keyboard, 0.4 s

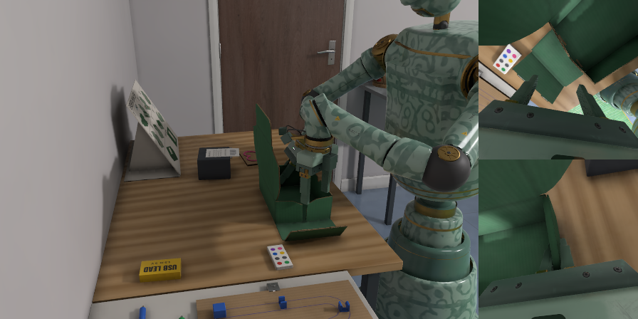R 118 566 1210, -57 81 -9, -16 -1 99, 9. L 180 479 936, -1 100 1, 70 0 71, 76. Base. Camera 595, -1 38 93, 100 3 0

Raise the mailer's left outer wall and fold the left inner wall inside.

R> x3 L> d5 f6 s58 i1 q25 l1
